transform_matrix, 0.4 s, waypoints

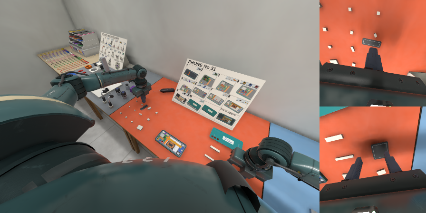R 349 -188 47, 0 0 -100, -16 -99 0, 57. L 503 376 64, 0 0 -100, 96 -29 0, 0. Base. Head 28 47. Camera 99 37 560, 60 32 -73, 47 -88 0
right matrix: 0.987 -0.159 -0.001 0.349 -0.159 -0.987 0.005 -0.188 -0.002 -0.004 -1.000 0.047; gripper: 0.057
left matrix: 0.286 0.958 -0.004 0.503 0.958 -0.286 0.001 0.376 0.000 -0.004 -1.000 0.064; gripper: 0.000
base: 0.000 0.000 0.000
head: 0.494 0.820

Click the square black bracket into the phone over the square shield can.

right matrix: 0.987 -0.160 -0.003 0.350 -0.160 -0.987 0.001 -0.209 -0.003 -0.001 -1.000 0.030
left matrix: 0.286 0.958 -0.004 0.503 0.958 -0.286 0.002 0.376 0.001 -0.004 -1.000 0.064
